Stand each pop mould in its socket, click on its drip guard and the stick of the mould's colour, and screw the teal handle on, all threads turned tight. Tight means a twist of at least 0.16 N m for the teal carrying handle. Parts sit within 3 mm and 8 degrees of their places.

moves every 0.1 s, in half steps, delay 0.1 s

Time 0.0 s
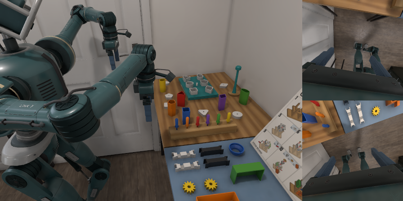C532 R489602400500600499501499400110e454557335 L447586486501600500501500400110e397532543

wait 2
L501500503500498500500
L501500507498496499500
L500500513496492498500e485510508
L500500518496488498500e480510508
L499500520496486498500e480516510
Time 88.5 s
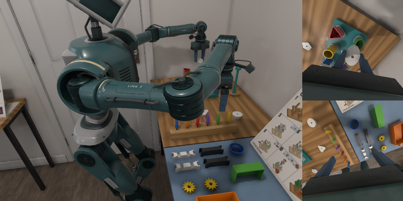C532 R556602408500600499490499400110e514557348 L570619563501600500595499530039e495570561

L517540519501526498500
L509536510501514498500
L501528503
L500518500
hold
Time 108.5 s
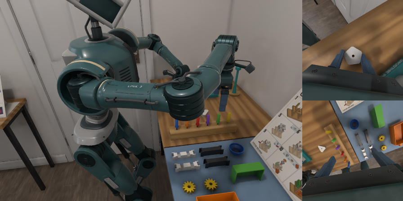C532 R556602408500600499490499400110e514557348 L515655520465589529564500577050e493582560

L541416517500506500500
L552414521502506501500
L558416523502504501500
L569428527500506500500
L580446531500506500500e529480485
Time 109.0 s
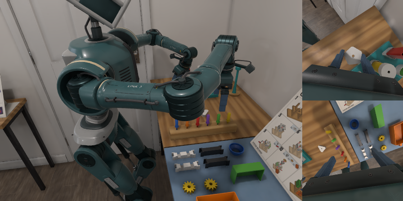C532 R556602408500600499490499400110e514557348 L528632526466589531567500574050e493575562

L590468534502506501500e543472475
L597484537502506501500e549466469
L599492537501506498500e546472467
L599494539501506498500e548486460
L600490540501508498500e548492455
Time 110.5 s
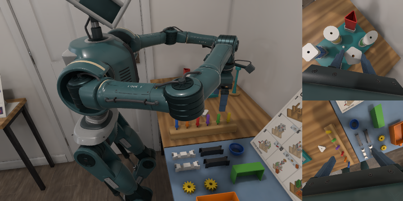C532 R556602408500600499490499400110e514557348 L575628545469589534574500567050e519569539

hold
L499506497501500498500
L497512497
L496516499
L498518499
L500520500
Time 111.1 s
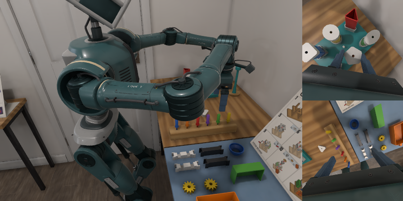C532 R556602408500600499490499400110e514557348 L575631545470589534574499567050e519570539

L502522501
L500522500
L500522500
L500526500
L500530500
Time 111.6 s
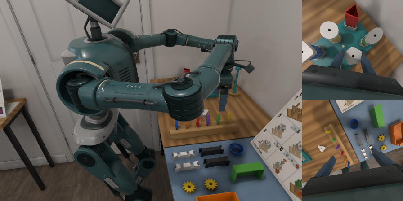C532 R555602408500600499490499400110e514557348 L575634545470589535574499567050e519572538

hold
L500526500
L500512500
L500494500
L500478500
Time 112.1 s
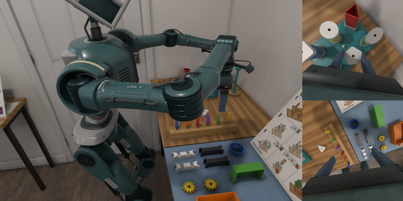C532 R556602408500600499490499400110e514557348 L575634545470589535574499567050e520572538

L500466500
L498474499
L500490500
hold
hold
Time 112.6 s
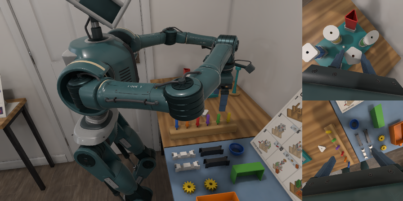C532 R556602408500600499490499400110e514557348 L575629545470589534574499567050e519570540

hold
L500512500
L500526500
L501526498
L501520498
L498512499
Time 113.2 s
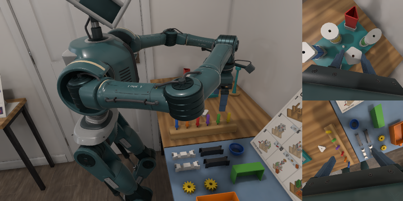C532 R556602408500600499490499400110e514557348 L575633545470589534574499567050e519571539

L500504500498500499515
L500504500
L500504500
hold
L500500500
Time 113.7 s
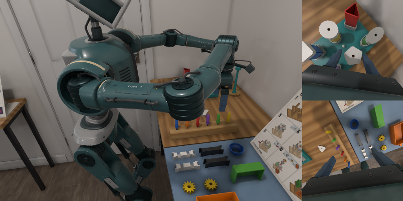C532 R556602408500600499490499400110e514557348 L575635545470589534574499567065e519572539

hold
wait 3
L499474497
L498450489498502499504
L490456456493504495500
L481476421487506493500
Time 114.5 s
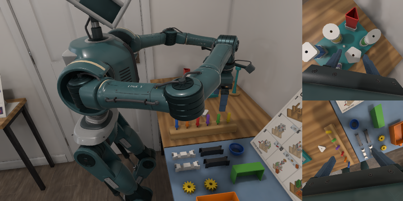C532 R556602408500600499490499400110e514557348 L575629544471590533575500567066e518570540

L477488403486508493500
L477496396484508492500
L478504395482508491500
L477512396482510491500
L479524397482510490500
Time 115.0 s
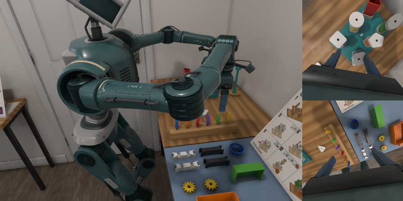C532 R556602408500600499490499400110e514557348 L570626518481595523580502561069e516569543

L479534399484510490500e509514486
L479544403484510490500e510516484
L480550406482510490500
L480554408482508490500
L483552411484508490500
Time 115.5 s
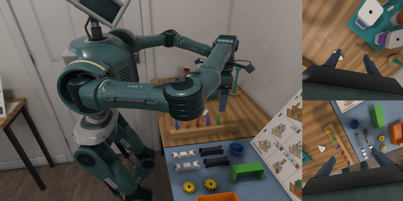C532 R556602408500600499490499400110e514557348 L565636490492599510585502552069e519574539

L484556426488508492500
L489556447490506492500
L495546473
L497532490
L500518500
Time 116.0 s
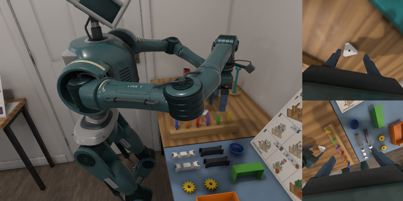C532 R556602408500600499490499400110e514557348 L562650473500600500588500547069e521582534

hold
hold
L500500500
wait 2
L497516497500504500500
L494530492500508500500
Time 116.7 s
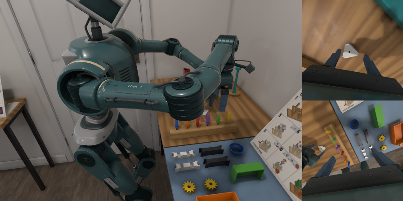C532 R556602408500600499490499400110e514557348 L562653473500600500588500547069e521583533

L496532494
L499526497500502500460
L500516500500500500460
L500506500500500500460
L500502500500500500460
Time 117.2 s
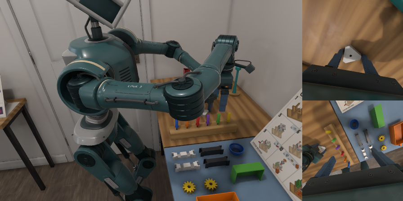C532 R556602408500600499490499400110e514557348 L561660471500600500590500544054e521586532

L500500500500500500490
L500500500500500500490
L500500500500500500490
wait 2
L499474504
L497446514500502500500
L497428537500504500500
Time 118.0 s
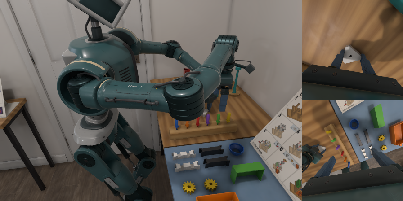C532 R556602408500600499490499400110e514557348 L561658472500600500590500544048e521585532

L495422556500508500500
L496420566500510500500
L494422572500510500500
L493430578500510500500
L491442586500510500500
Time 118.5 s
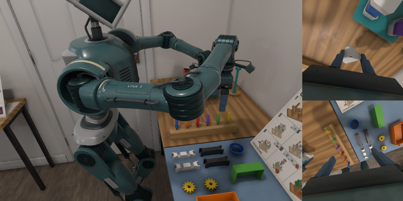C532 R556602408500600499490499400110e514557348 L559636487501600500593499537048e513575546

L489460596499510502500
L492478601501510503500e440480551
L490490605502510501500e440482544
L490498607500510500500
L490500607500510500500
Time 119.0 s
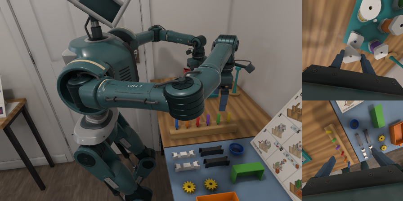C532 R556602408500600499490499400110e514557347 L556626514501600500596499527048e497569560

L492500605500508500500
L492498605500508500500
L490494607500510500500
L489492604501510498500
L490492600503510499500
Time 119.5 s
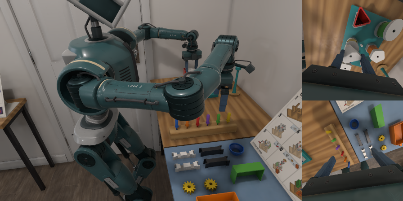C532 R556602408500600499490499400110e514557347 L552626543501600499598499519048e481567568

L493502591502508501500
L494516572500506500500
L496526541
L498526512
L500518500
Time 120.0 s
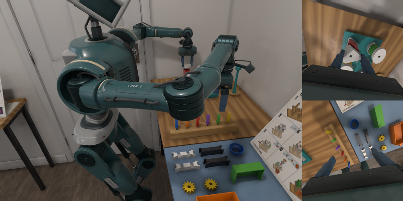C532 R556602408500600499490499400110e514557347 L550628565502600499599499512048e475566570

hold
hold
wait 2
L502500501502502501500
L503500503503502503500
L501506503503500503500
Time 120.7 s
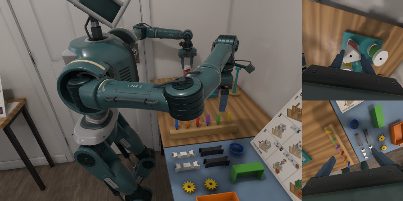C532 R556602408500600499490499400110e514557348 L550630565501600500599499511048e475567569

L500514500
L501520498
L500522500
L500522500
L500522500
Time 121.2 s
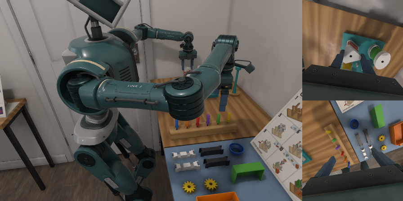C532 R556602408500600499490499400110e514557348 L550634565500600501599500511048e476568569

L498524499
L498528499
hold
L499524502
L499510502
L500492500
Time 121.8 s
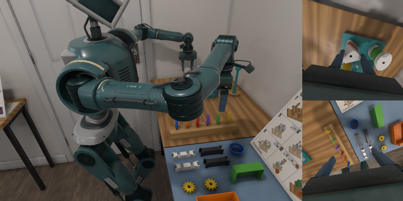C532 R555602408500600499490499400110e514557348 L550635565500600501599499512048e477568569

L500476500
L500464500
L500474500
hold
hold
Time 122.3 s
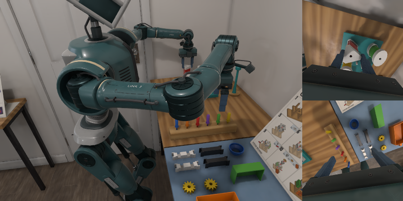C532 R556602408500600499490499400110e514557347 L550630565500600501599500511048e476567569

hold
L500512500
L500524500
L500526500
L500520500
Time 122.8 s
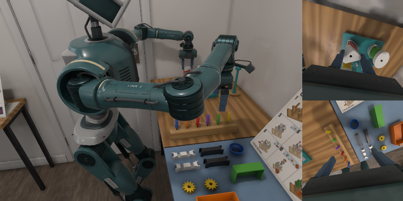C532 R556602408500600499490499400110e514557348 L550633565500600501599500511048e476567569

L500510500
L500504500500500500515
hold
L500502500
hold
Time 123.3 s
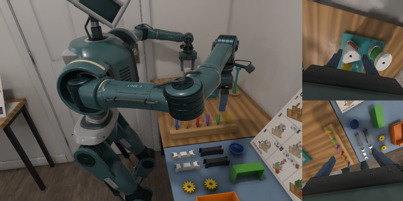C532 R556602408500600499490499400110e514557348 L550635565500600501599500511063e477568569

hold
R488500474 L501474498
R475502444 L499452491500498500470
R465502420 L496456456501494498500
R459502407 L495474420500488500500
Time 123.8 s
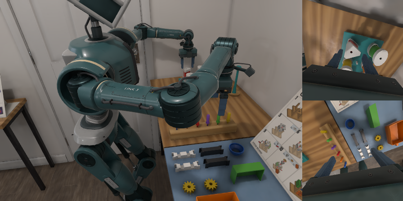C532 R552602400500600499490499400110e511557342 L550629563500600501599500513055e476567569

R456502402 L494490402500486500500
R456502402500500500500 L494496398500486500500
R454502401 L492498397500484500500e531500492
R454504401 L494500398498484499500e536500487
R456504402 L494498396498484499500e542504483
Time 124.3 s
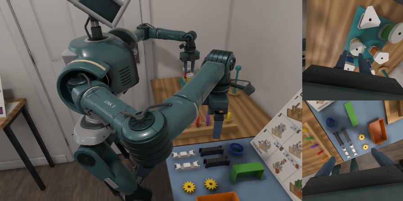C532 R540603373500600500490500400110e493560320 L549626536501600502596499526033e480567568

R460502409 L494498396499484502500e550504479
R469500432 L494498398499484502500
R480500455 L494498398498484499500
R491500478 L493500400498486499500
L494500398500486500500
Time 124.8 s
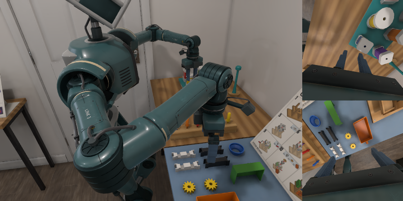C532 R532603354500600500490500400110e474562309 L548626507500600501591499541033e494569561

L496498399500484500500
L494498398500484500500
L494498398498484499500e563500437
Re498494499 L494498398498484499500
R500500500 L494498398500484500500
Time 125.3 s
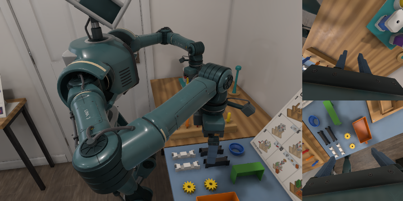C532 R532603353500600500490500400110e474562309 L547625478500600501584500554033e513571547

L494498398500486500500
L494500398498486499500
L494498398498484499500
L494498398498484499500
L495500401498486499500
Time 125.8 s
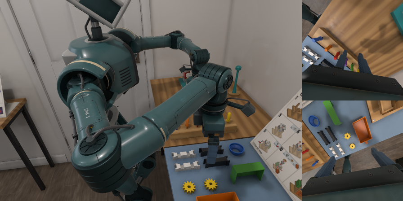C532 R532603353500600500490500400110e474561308 L545625449499600500575500566033e527572524

L496512416501488498500
L496524435501490498500
L497530465498494499500
L499528491
L500516500
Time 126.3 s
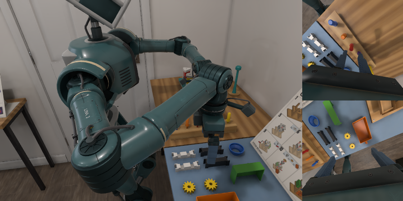C532 R532603353500600500490500400110e473561308 L545630432500600500569500573033e532574505

L500506500
hold
hold
hold
L494526500500504500500
L490550499500506500500
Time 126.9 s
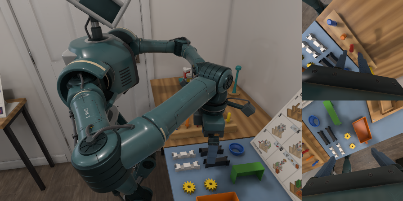C532 R532603353500600500490500400110e473561308 L545632432500600500569500572033e532576505

L492554499
L497546501500502500467
L498528499
L500512500
L500502500
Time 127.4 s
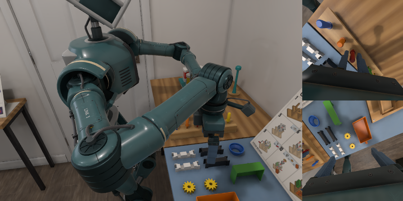C532 R532603353500600500490500400110e473561308 L543644432500600500571500570021e531582505

hold
hold
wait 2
L500472500
L501442503
L502424518
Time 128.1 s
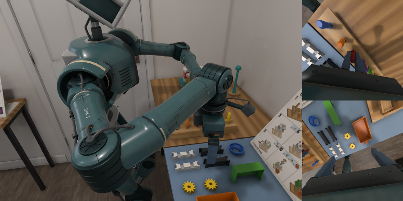C532 R532603353500600500490500400110e473561308 L543642432500600500571500570013e531581505

L501422539
L505442570500498500500
L507468594499496502500
L508480605
L506480608502498501500
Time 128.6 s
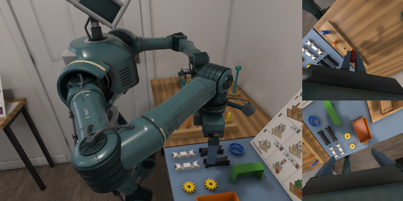C532 R532603353500600500490500400110e473561308 L544625446500600499570500571013e529572520

L507478606502496501500
L508478605500496500500
L507480606
L507480606500498500500
L507480606499496502500
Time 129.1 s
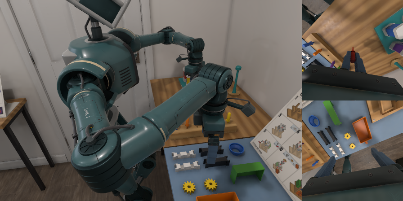C532 R532603353500600500490500400110e473561308 L545619476501600499569500573013e515569545

L507480606
L507482606500498500500
L507486606500496500500e432486548
L509488607
L509488607502498501500
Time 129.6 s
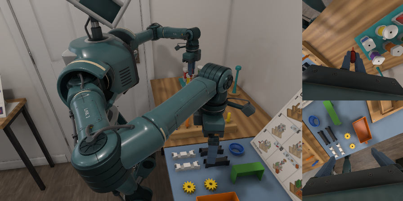C532 R532603353500600500490500400110e473561308 L546614506500600498566501575013e495566561

L507490606502496501500
L506490608500496500500
L509490607
L509490607500498500500
L507490606500496500500
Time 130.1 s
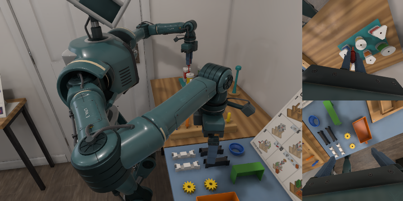C532 R532603353500600500490500400110e473561308 L548611537500600498564502576013e480565568

L507492606
L505504593
L505518576502498501500
L504526544
L502528513
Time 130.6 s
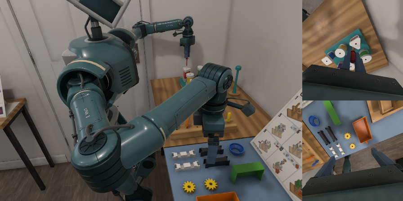C532 R532603353500600500490500400110e473561308 L549611563500600497563502578013e475565569

L500518500
L501506498
hold
hold
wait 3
L499502497498500499500
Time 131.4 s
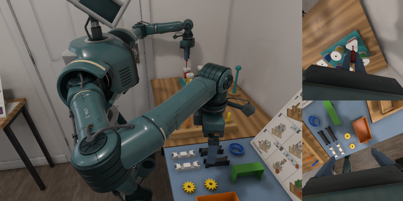C532 R532603353500600500490500400110e473561308 L549615565500600498562502578013e475565570

L499506497
L498510499
L500514500
L500516500
L500516500
